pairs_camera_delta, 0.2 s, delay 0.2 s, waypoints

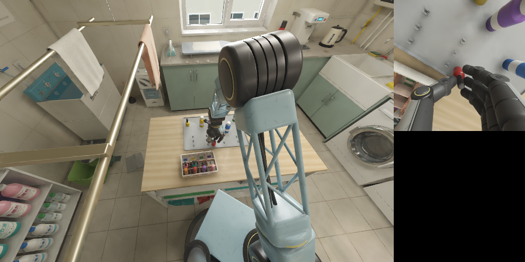R 125 60 947, 7 55 84, 78 -55 30, 12, tips 0 -17 176, 30 15 177, 0 18 179, -30 14 177. Base. Head 31 53. Camera 874, 0 -60 -80

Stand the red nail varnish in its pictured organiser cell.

position x=+0 y=-24 z=-32 grip=-12 thumb thumb_x=+0 thumb_y=+5 thumb_z=-1 index index_x=+0 index_y=+0 index_z=+0 middle middle_x=+0 middle_y=-5 middle_z=-1 ring ring_x=+0 ring_y=-1 ring_z=+0 | base forward=+0 left=+0 turn_left=+0.0 | head pan=-0.1 tilt=+0.0
